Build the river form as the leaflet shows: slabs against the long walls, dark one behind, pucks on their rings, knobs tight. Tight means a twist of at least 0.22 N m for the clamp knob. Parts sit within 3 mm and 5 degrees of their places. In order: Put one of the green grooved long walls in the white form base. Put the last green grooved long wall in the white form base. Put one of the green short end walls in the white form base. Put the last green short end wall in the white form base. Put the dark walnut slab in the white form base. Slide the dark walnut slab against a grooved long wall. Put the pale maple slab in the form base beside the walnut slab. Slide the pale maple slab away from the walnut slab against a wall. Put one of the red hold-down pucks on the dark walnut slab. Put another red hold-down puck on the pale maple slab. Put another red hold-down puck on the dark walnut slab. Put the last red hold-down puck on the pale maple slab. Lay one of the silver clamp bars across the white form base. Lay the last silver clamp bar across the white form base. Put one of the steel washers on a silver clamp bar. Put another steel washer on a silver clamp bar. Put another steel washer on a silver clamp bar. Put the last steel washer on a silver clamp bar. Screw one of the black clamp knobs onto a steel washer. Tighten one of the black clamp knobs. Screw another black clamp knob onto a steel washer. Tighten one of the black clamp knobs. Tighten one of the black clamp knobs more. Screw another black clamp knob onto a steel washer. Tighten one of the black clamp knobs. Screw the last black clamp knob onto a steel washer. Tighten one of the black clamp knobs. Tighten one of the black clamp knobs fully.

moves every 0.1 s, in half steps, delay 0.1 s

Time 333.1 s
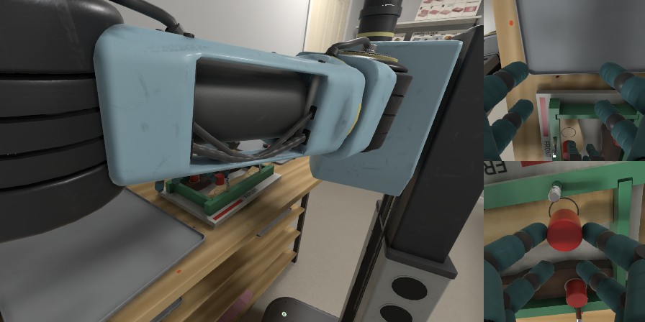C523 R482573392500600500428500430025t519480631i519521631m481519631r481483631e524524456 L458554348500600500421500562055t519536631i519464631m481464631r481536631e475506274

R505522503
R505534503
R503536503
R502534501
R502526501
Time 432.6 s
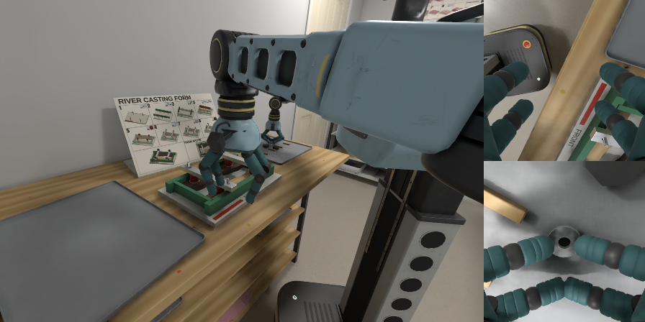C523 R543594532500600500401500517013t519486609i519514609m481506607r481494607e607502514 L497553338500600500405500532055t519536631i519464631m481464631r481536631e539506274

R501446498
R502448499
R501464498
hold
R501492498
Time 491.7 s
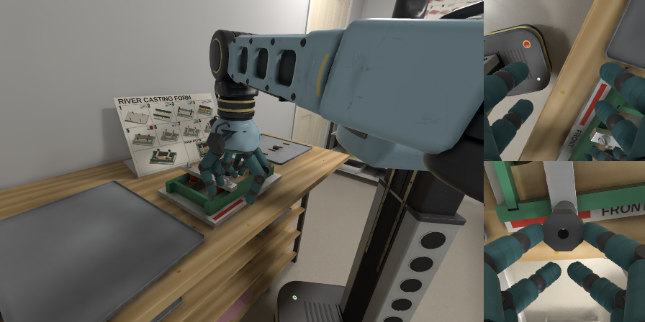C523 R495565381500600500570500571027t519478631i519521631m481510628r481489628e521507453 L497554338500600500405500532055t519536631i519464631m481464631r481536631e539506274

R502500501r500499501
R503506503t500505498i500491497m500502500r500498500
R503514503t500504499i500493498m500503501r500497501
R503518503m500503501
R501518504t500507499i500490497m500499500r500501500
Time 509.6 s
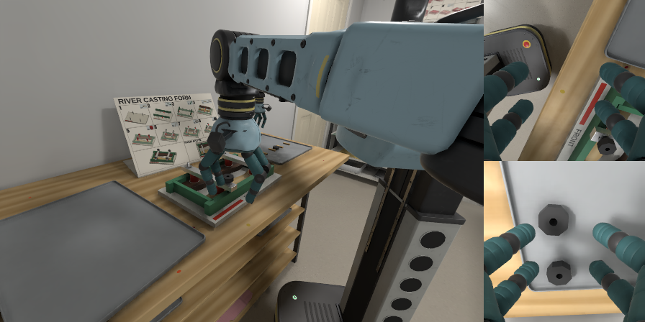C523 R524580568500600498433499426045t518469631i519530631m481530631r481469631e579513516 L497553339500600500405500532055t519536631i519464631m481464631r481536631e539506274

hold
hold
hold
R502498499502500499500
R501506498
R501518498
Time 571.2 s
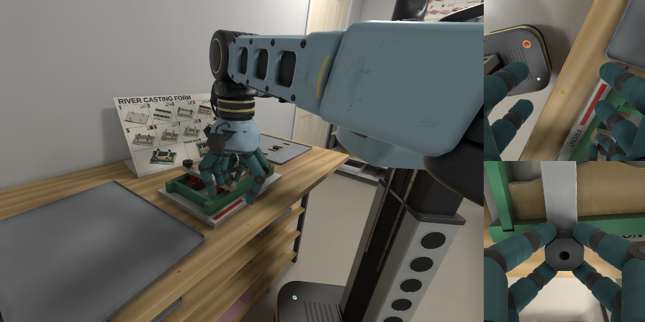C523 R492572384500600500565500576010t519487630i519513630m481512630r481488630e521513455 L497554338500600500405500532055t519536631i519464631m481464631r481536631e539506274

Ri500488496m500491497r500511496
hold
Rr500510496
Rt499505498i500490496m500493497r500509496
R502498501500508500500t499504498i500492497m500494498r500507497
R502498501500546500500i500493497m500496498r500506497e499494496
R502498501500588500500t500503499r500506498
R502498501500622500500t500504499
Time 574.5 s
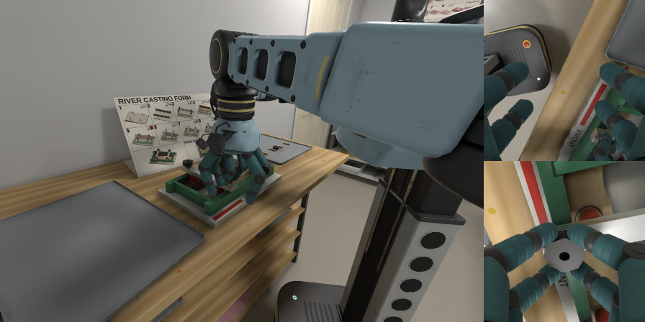C523 R492572384500600500451500587007t519487631i519510630m481513631r481492630e521517455 L497554338500600500405500532055t519536631i519464631m481464631r481536631e539506274

R502498501500604500500t500498500i500504501m500502500r500494501
Rt500493500i500509501m500507500r500489501
R502498501500526500500t500491500i500512501m500509500r500486501
Rt500492500i500513501m500509500r500487501
Ri500510501
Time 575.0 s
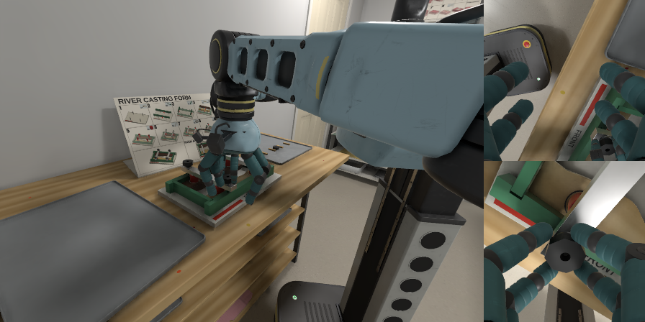C523 R491572384500600500503500600022t519480631i519518631m481519631r481482631e521517455 L497554338500600500405500532055t519536631i519464631m481464631r481536631e539506274

Ri500504500r500497500
Ri500501500m500501500
Ri500499500
Rr500501500
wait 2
R502500501501456502500
R502500501501412502500
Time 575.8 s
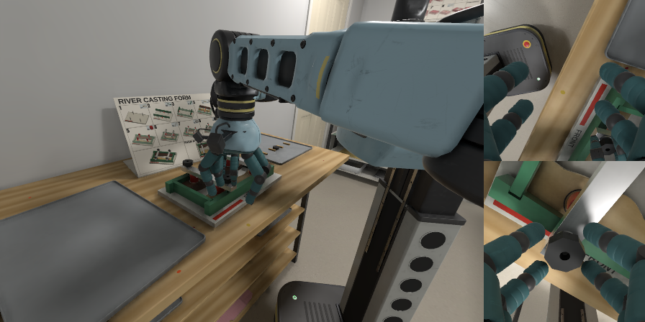C523 R492572384500600500504500600030t519477631i519523631m481523631r481478631e521517455 L497554338500600500405500532055t519536631i519464631m481464631r481536631e539506274

R502498501501374502500
R502498501500360500500e500492500
R503498503500356500500
R503498503500354500500
R503498503500354500500
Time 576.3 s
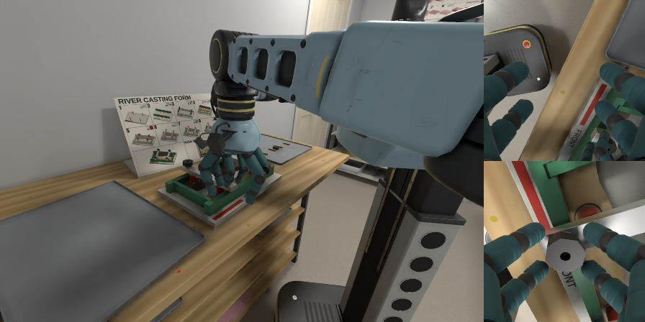C523 R492572384500600501428499569029t519477631i519523631m481523631r481478631e521516455 L497554338500600500405500532055t519536631i519464631m481464631r481536631e539506274

R501498502500354500500e500494500
R501498502500354500500
R502498501500354500500
R502498501500354500500e500494500
R502498501500356500500
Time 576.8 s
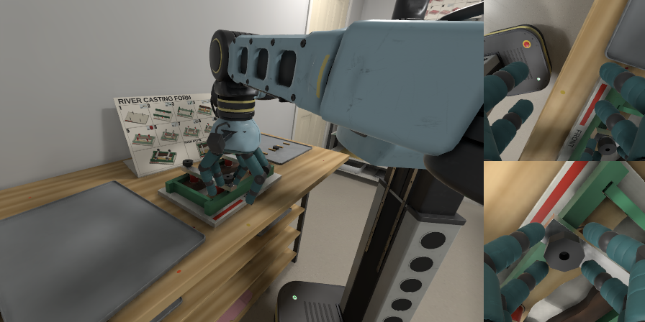C523 R492572384499600500403500477029t519477631i519523631m481523631r481478631e521515455 L497554338500600500405500532055t519536631i519464631m481464631r481536631e539506274

R502500501500356500500
R502500501500356500500
R502500501500354500500e500496500
R502498501500354500500
R502498501500354500500
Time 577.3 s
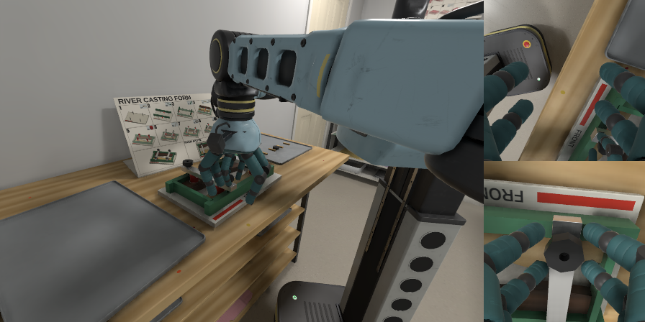C523 R492572384500600500466500406029t519477631i519523631m481523631r481478631e521515455 L497554338500600500405500532055t519536631i519464631m481464631r481536631e539506274

R502498501500354500500e499492498
R502498501500354500500
R502498501500354500500
R502500501500354500500
R502500501501354502500e499496496
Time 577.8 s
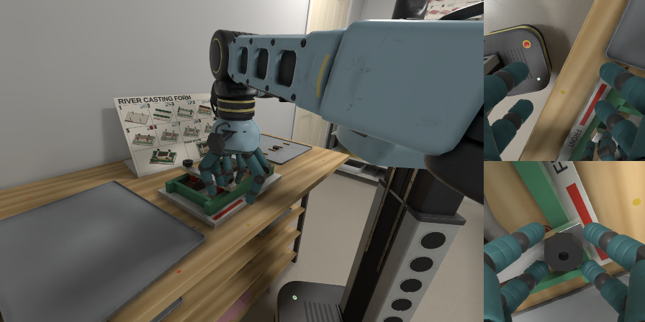C523 R492572384500600500561500421029t519477631i519523631m481523631r481478631e521514455 L497554338500600500405500532055t519536631i519464631m481464631r481536631e539506274

R502500501501354502500
R502498501501354502500t500505500i500495500m500495500r500505500
R503498503500354500500
R501498504500362500500t500505500i500495500m500495500r500505500e500496500
R501498504500400500500t500505500i500495500m500495500r500505500
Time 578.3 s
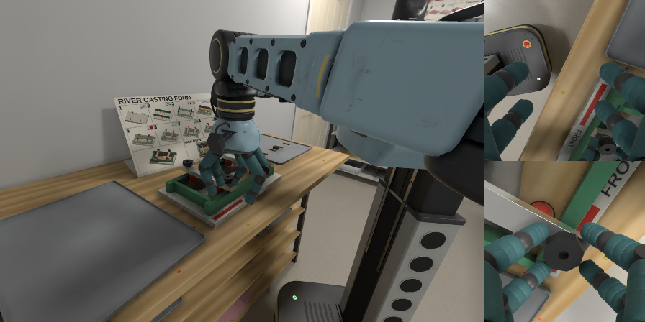C523 R492572384500600500600500498023t519481631i519520631m481520631r481481631e521513455 L497554338500600500405500532055t519536631i519464631m481464631r481536631e539506274

R501498502500442500500t500505500i500495500m500495500r500505500
Rt500503499i500495499m500495499r500505499
R502500501500500500500t500511495i500483493m500483493r500517493
R502500501498544501500t500503499i500496499m500496499r500504499
R502498501498590501500t500505499i500491497m500492497r500508497
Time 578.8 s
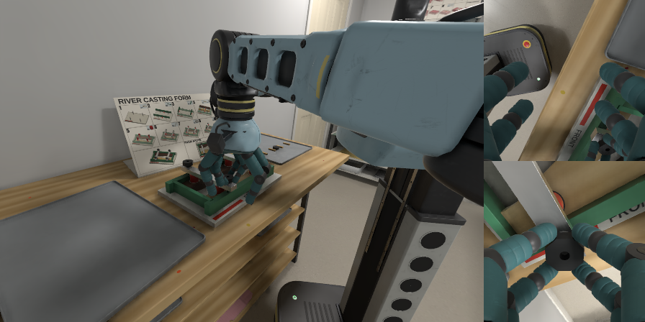C523 R491572384500600500592500540008t519488630i519512630m481512630r481488630e521513455 L497554338500600500405500532055t519536631i519464631m481464631r481536631e539506274

R502498501500626500500t499509497i500486494m500485494r500514494e499498498
R502498501500644500500t499511495m500483492
R502498501500650500500t499508496i500490495m500486494r500511495
R502498501500652500500t500505499i500494498m500491497r500506498
R502498501500652500500t500503500i500496499m500494498r500504499
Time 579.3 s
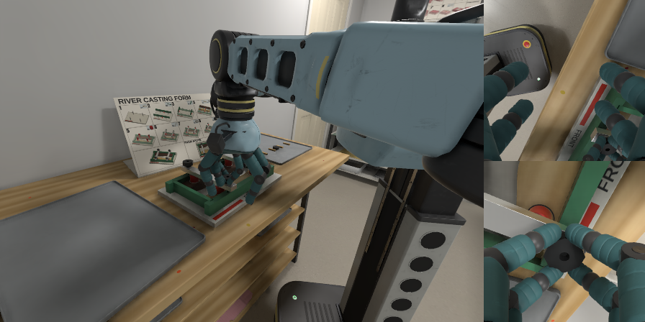C523 R491572384500600500590500457002t519490629i519509629m481510630r481491629e521513455 L497554338500600500405500532055t519536631i519464631m481464631r481536631e539506274

R502498501500652500500t499502500i500497499m500495499r500503499e499500496
R502498501500652500500t499501499i500498499m500496498r500502499
R502498501500652500500t499501500i500499500m500497499r500501500
R502498501499652498500t499500500i500501500m500498499r500499500
R502498501500652500500m500499499
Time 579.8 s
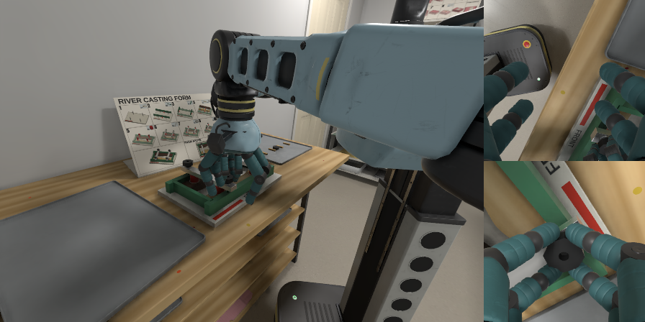C523 R491572384500600500510500401004t519489631i519509630m481511630r481491630e521514455 L497554338500600500405500532055t519536631i519464631m481464631r481536631e539507274

R502498501500652500500m500499500e502506499
R503498503500652500500i500502501m500499500r500499501
R503498503498652501500e501502502
R502500501498652501500t499500500m500499500r500498501
R502500501500652500500i500502501
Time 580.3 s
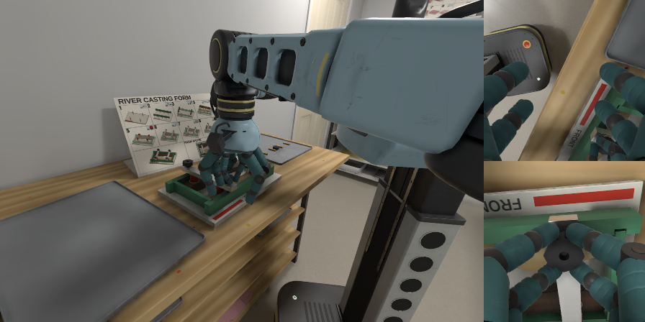C523 R491572384500600500426500432005t519488631i519509630m481512631r481491630e521515455 L497554338500600500405500532055t519536631i519464631m481464631r481536631e539506274

R502500501500654500500m500499500e499502496
R502500501500654500500
R502500501500652500500
R502500501498652501500
R502500501500652500500
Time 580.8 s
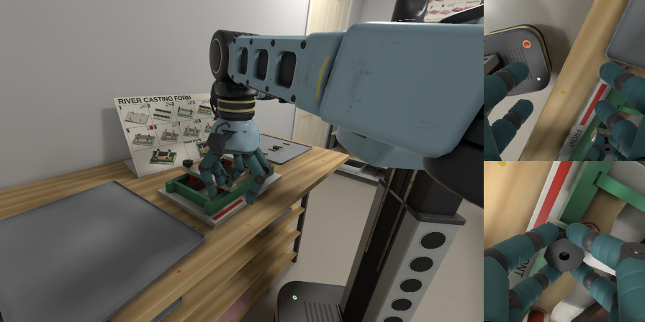C523 R491572384500600500408500538005t519488631i519509630m481512631r481491630e521516455 L497554338500600500405500532055t519536631i519464631m481464631r481536631e539506274

R502500501500654500500e502508499
R502500501500646500500i500503501m500499500
R502500501500608500500t500497500i500505501m500502500r500495501
Rt500493500i500510501m500507500r500490501
Rt500490500i500513501m500509500r500487501
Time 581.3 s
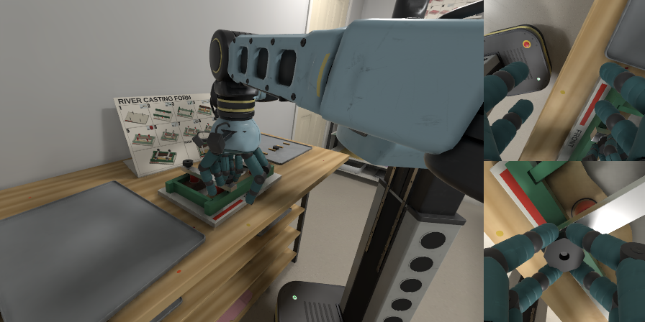C523 R491572384500600500475500597006t519487631i519509630m481513631r481491630e521518455 L497554338500600500405500532055t519536631i519464631m481464631r481536631e539506274

Rt500491500i500514501m500509500r500486501
Rt500496501i500511501m500507500r500489501
Rt500499500i500505500m500503500r500496500
Ri500501500
R502498501i500499500r500501500
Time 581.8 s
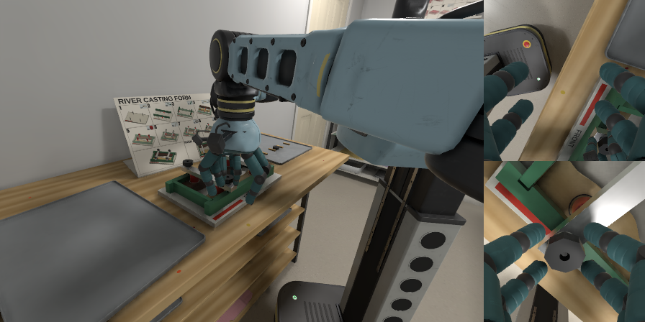C523 R491572384500600500481500598029t519478631i519523631m481523631r481477631e521518455 L497554338500600500405500532055t519536631i519464631m481464631r481536631e539506274

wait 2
R502498501501456502500
R502498501501412502500e498488499
R502498501500376500500
R503498503500362500500
R502498501500358500500
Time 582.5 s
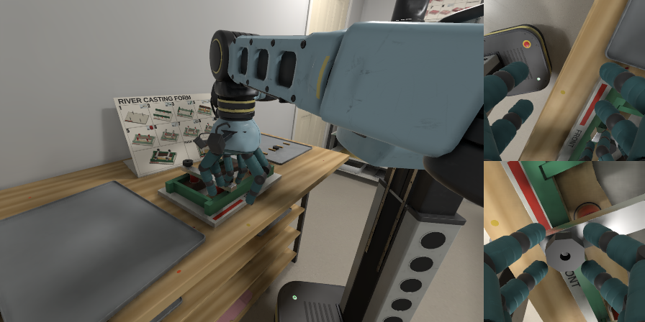C523 R491572384500600500433500574029t519478631i519523631m481523631r481477631e521516455 L497554338500600500405500532055t519536631i519464631m481464631r481536631e539506274

R503500503498356501500e501496502
R502500501500356500500
R502498501500356500500
R502500501500356500500
R502498501500356500500e500494500
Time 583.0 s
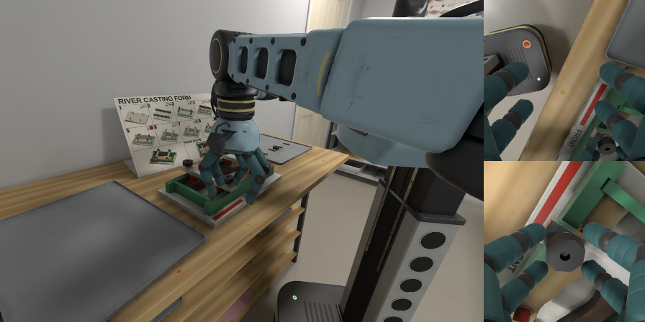C523 R492572384500600500401500485029t519478631i519523631m481523631r481477631e521516455 L497554338500600500405500532055t519536631i519464631m481464631r481536631e539506274

R501498502500354500500
R501498504500354500500
R503498503500354500500
R502498501500356500500e501494502
R502498501500356500500
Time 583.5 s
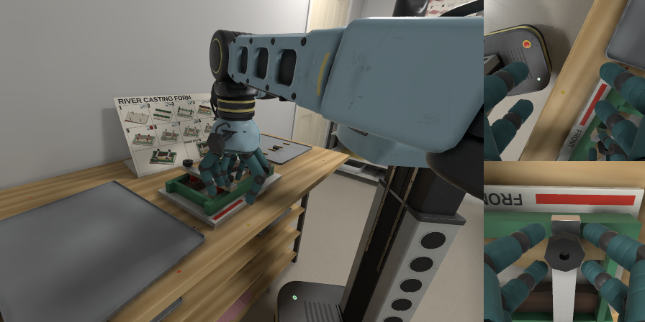C523 R492572384500600500459500409029t519478631i519523631m481523631r481477631e521515455 L497554338500600500405500532055t519536631i519464631m481464631r481536631e539505274

R502500501500356500500
R502500501500356500500
R502500501500356500500e499494498
R502498501501356502500
R502498501501356502500
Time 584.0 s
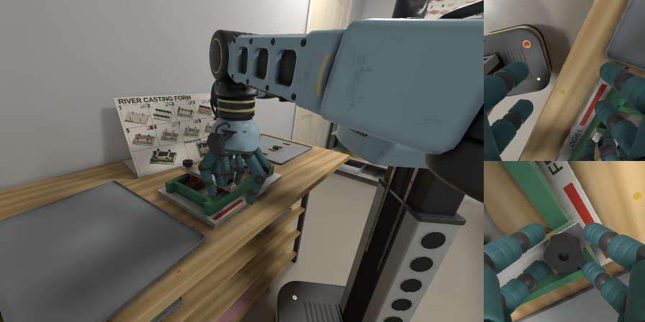C523 R491572384500600500553500415029t519478631i519523631m481523631r481477631e521514455 L497554338500600500405500532055t519536631i519464631m481464631r481536631e539506274

R502498501500354500500
R502498501500354500500e499496496
R502498501500356500500
R502498501500356500500t500504500i500495500m500495500r500505500
R503498503501356502500
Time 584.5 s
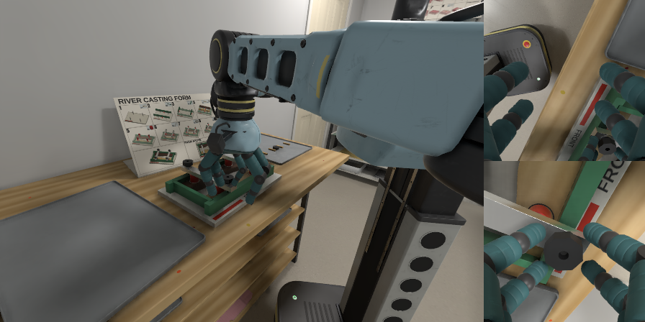C523 R492572384500600500600500498027t519479631i519522631m481522631r481478631e521513455 L497554338500600500405500532055t519536631i519464631m481464631r481536631e539506274

R503500503500362500500t500504500i500495500m500495500r500505500e499496498
R502500501498400501500t500504500i500495500m500495500r500505500
R501500502498442501500t500504500i500495500m500495500r500505500
Rt500504500i500496500m500496500r500504500
R502498501500500500500t500506498i500490496m500490496r500510496
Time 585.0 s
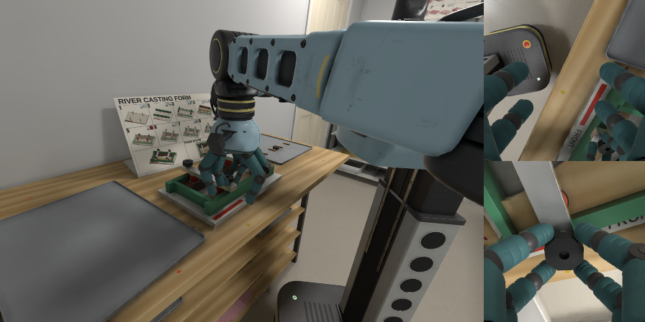C523 R491572384500600500582500558013t519485631i519515631m481515631r481486631e521513455 L497554338500600500405500532055t519536631i519464631m481464631r481536631e539506274

R502498501500544500500t500513494i500479490m500479490r500520490
R502498501500590500500t500511495i500482492m500482492r500518492
R502498501500626500500t500509497i500486494m500485494r500514494e499498496
R502496501500644500500t500509496m500484493
R502496501500650500500t499510496i500485493m500483492r500514493
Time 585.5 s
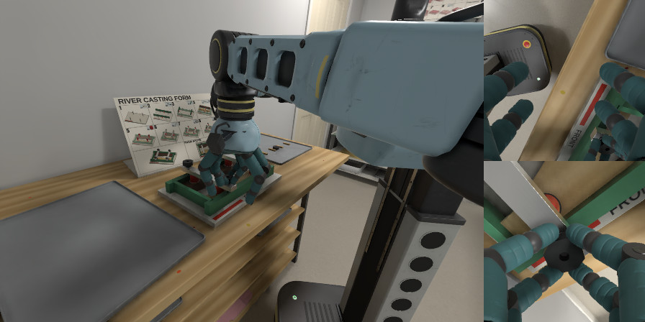C523 R492572384500600500600500506003t519489629i519508629m481510630r481492629e521513455 L497554338500600500405500532055t519536631i519464631m481464631r481536631e539506274

R502496501500652500500r500513494
R502496501500654500500t499507498i500488495m500486494r500512495
R502496501500654500500t499506498i500491496m500489495r500510496e499500498
R502496501500654500500t500505499i500492497m500490496r500508497
R502496501500654500500t500504499i500495498m500493497r500505498
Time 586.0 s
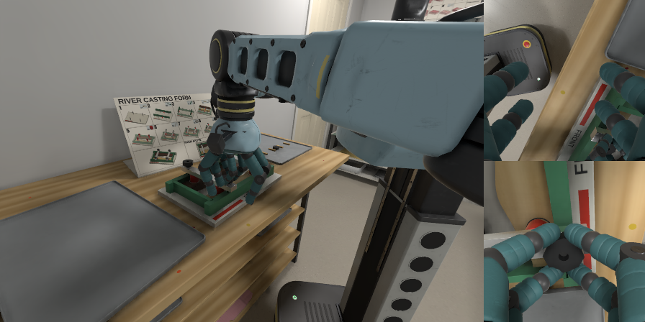C523 R491572384500600500557500418003t519489630i519508629m481510630r481492629e521514455 L497554338500600500405500532055t519536631i519464631m481464631r481536631e539506274

R503498503500654500500t499503500i500497499m500495499r500503499
R503498503500654500500t499502499i500499499m500497499r500501499e499502498
R503498503498652501500t499501500i500501500m500498499r500500499
R502498501498652501500m500498499r500499500
R502498501498654501500i500502501m500499500r500498501
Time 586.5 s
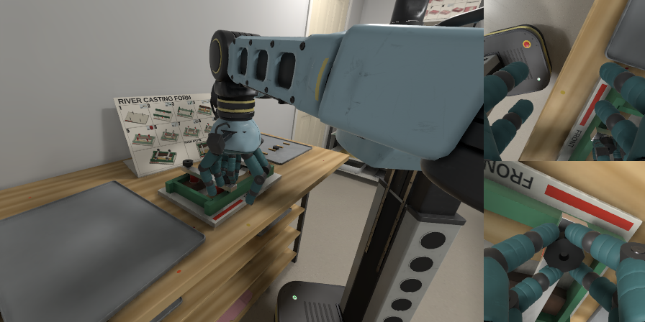C523 R491572384500600500459500409004t519488631i519508630m481512631r481492629e521514455 L497554338500600500405500532055t519536631i519464631m481464631r481536631e539507274

R502498501500654500500t500501500
R502498501500654500500m500499500r500498501e502504499
R502498501500654500500t499500500i500503501r500497501
R502498501498654501500
R502498501498654501500m500499500e500504500
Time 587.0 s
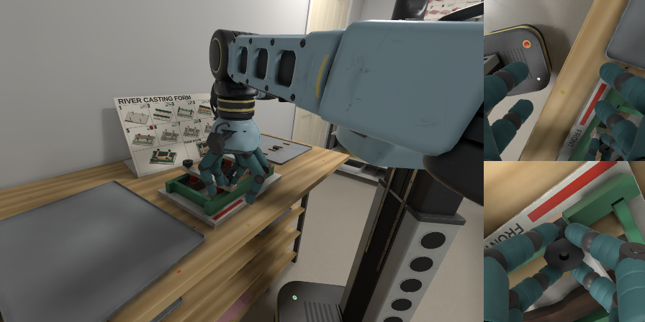C523 R491572384500600501401500489005t519487631i519508630m481512631r481492630e521516455 L497554338500600500405500532055t519536631i519464631m481464631r481536631e539506274

R502498501498654501500t500501500
R502498501500654500500
R502498501500654500500e499502496
R502498501500648500500
R502498501500610500500r500496501
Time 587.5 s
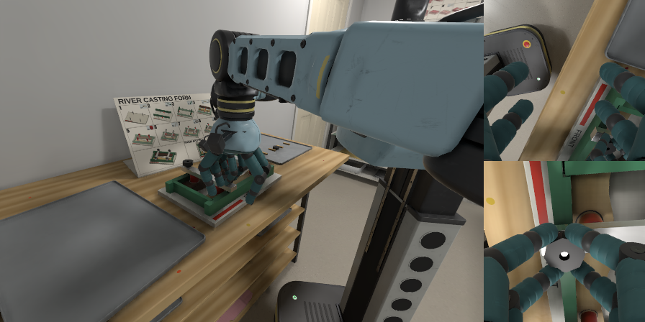C523 R491572384500600500439500579005t519487631i519508630m481513631r481492630e521516455 L497554338500600500405500532055t519536631i519464631m481464631r481536631e539506274

Rm500499499
R502498501500528500500
Ri500503501m500497499r500497501
Rr500497502
hold
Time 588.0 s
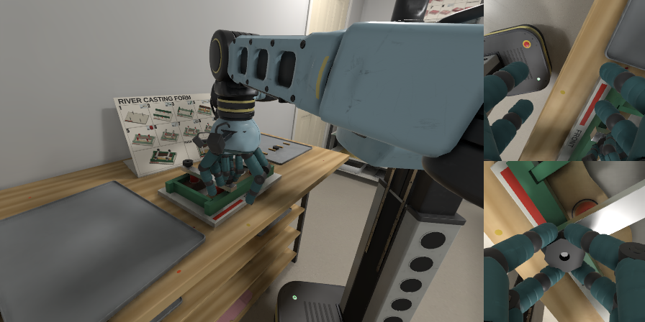C523 R491572384500600500461500592004t519487631i519508630m481513631r481493629e521517455 L497554338500600500405500532055t519536631i519464631m481464631r481536631e539506274

R502498501500512500500
R502498501500522500500
R502498501500528500500r500496501
hold
hold
hold
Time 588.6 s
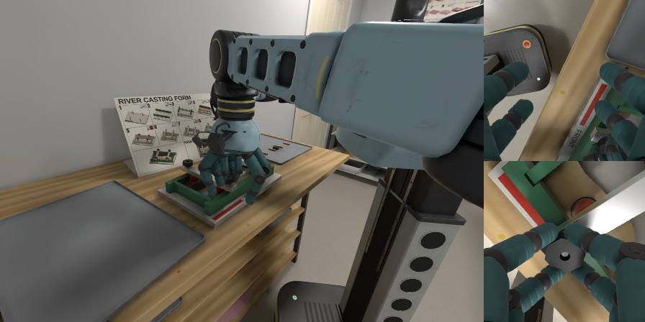C523 R491572384500600500470500595004t519487631i519508630m481513631r481493629e521517455 L497554338500600500405500532055t519536631i519464631m481464631r481536631e539506274

hold
hold
R502498501500518500500
R502498501500528500500
R502498501500528500500
hold
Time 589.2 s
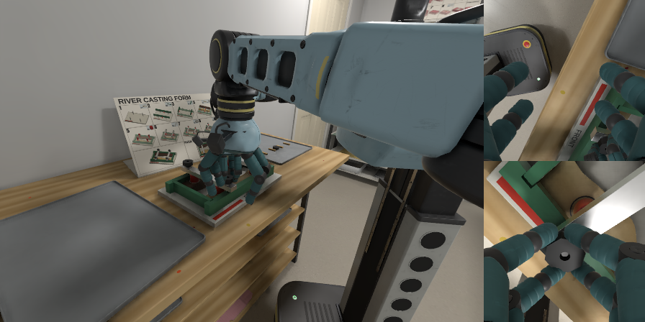C523 R491572384500600500477500597004t519487631i519508630m481513631r481493629e521517455 L497554338500600500405500532055t519536631i519464631m481464631r481536631e539506274

hold
hold
hold
R502498501500514500500
R502498501500522500500
hold
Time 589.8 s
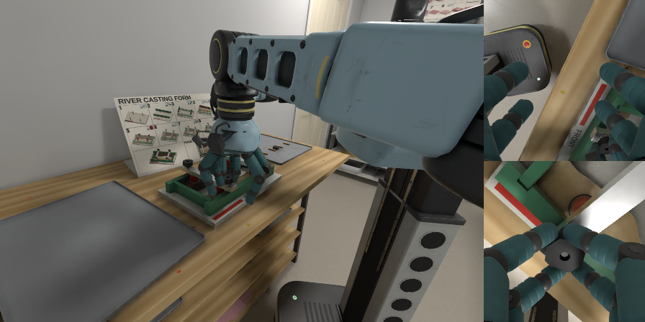C523 R491572384500600500483500599003t519487631i519507629m481513631r481494629e521518455 L497554338500600500405500532055t519536631i519464631m481464631r481536631e539506274

hold
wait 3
Rt500498500i500507502m500501500r500492502
Rt500494500i500512502m500506500r500487502
Rt500491500i500516502m500509500r500484502
R502496501i500518502m500508500r500482502
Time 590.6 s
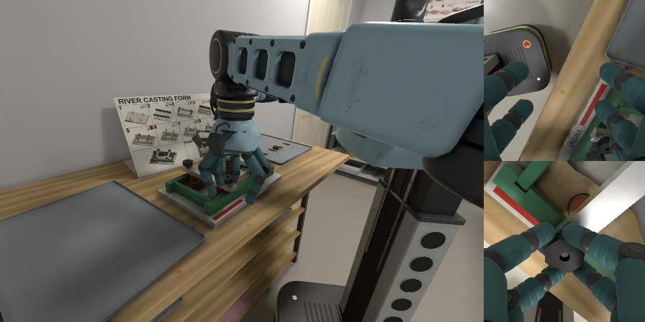C523 R491573384500600500485500599009t519482631i519507628m481518631r481494628e521518455 L497554338500600500405500532055t519536631i519464631m481464631r481536631e539506274

Ri500521503r500479503
Rt500498500i500524504r500475504
Ri500527505r500472505
Ri500530505r500469505
Ri500533505r500466505
Ri500536505r500463505
Ri500539504r500459504
Ri500542504r500457504
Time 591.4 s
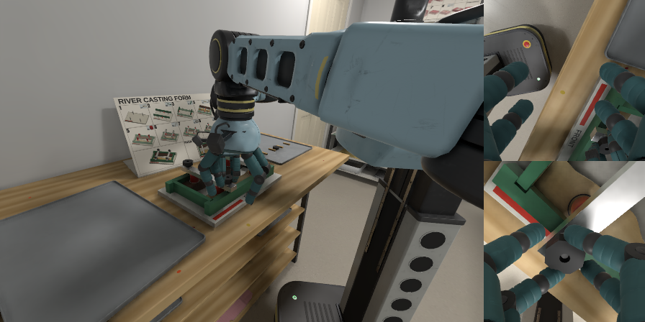C523 R491573384500600500486500599024t519477631i519517630m481522631r481481630e521518455 L497554338500600500405500532055t519536631i519464631m481464631r481536631e539506274

Ri500506501r500498501
Ri500486500r500516500
Ri500480500r500520500
Ri500486499r500513499
hold
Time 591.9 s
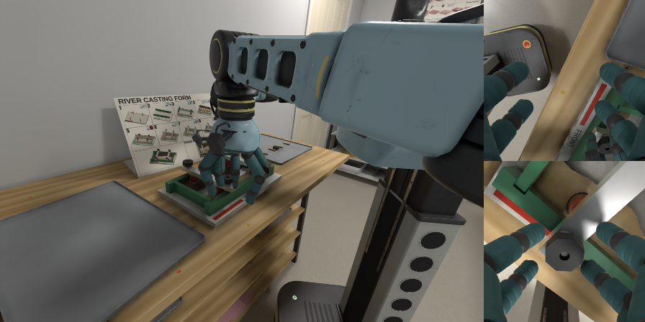C523 R491572384500600500490500599034t519477631i519528632m481522631r481473632e521518455 L497554338500600500405500532055t519536631i519464631m481464631r481536631e539506274

hold
hold
R503498503
R503490503
R502482501
R502474501
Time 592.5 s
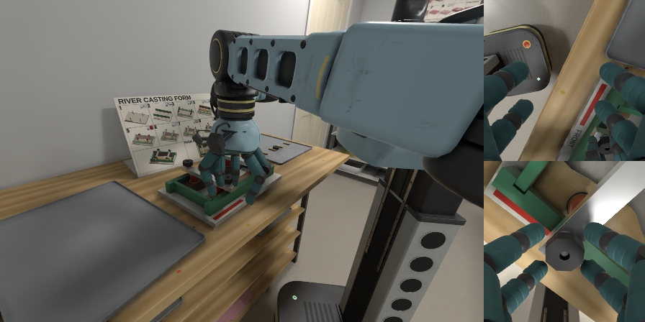C523 R492572384500600500490500599030t519477631i519523631m481522631r481477631e521517455 L497554338500600500405500532055t519536631i519464631m481464631r481536631e539506274

R502470501
R504464505
R505458511500494500500t500495500i500505500m500506500r500495500
R510462530500478500500t500492500i500507500m500508500r500493500
R518468551500458500500e508482554
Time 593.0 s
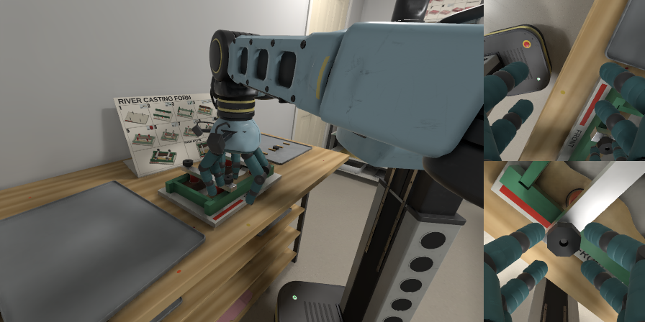C523 R492565385500600500489500599035t519475631i519525631m481525631r481475631e521514456 L497554338500600500405500532055t519536631i519464631m481464631r481536631e539506274

R526480580500434500500
R532490601500416500500
R537496614500404500500
R539500620500398500500
R539500622502396499500
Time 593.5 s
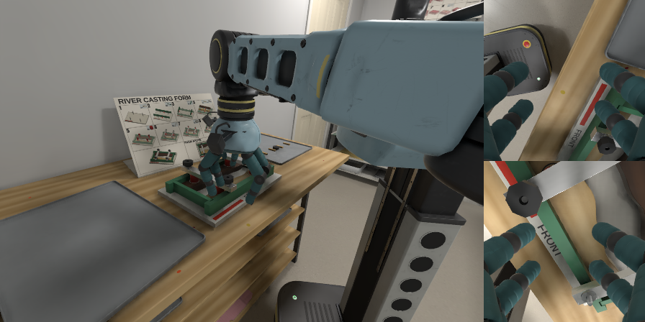C523 R497562402499600500443500582044t519469631i519530631m481530631r481470631e526513475 L497554338500600500405500532055t519536631i519464631m481464631r481536631e539506274

R539500622502396499500e559498604
R539500622502396499500e570494603
R539500622501396498500
R539500622501396498500
R539500622501396498500
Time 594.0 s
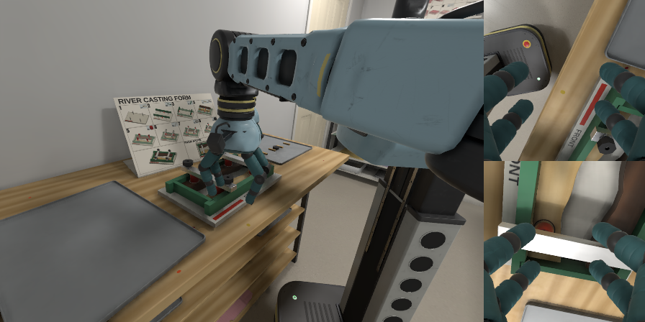C523 R503562423499600499405499532045t519469631i519530631m481530631r481470631e537513492 L497554338500600500405500532055t519536631i519464631m481464631r481536631e539506274

R539500622502396499500
R541500621502396499500
R541500621502396499500
R541502619502396499500
R539502620502396499500
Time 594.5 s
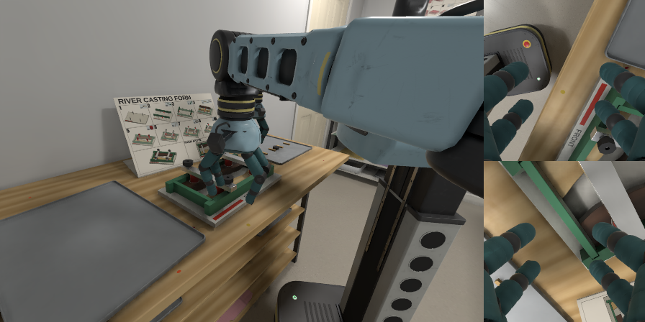C523 R511562449499600499410499457045t519469631i519530631m481530631r481470631e561512511 L497554338500600500405500532055t519536631i519464631m481464631r481536631e539505274

R538502618502398499500
R534506609504408499500
R532510593504420499500
R532518580502428499500
R537524575502430499500
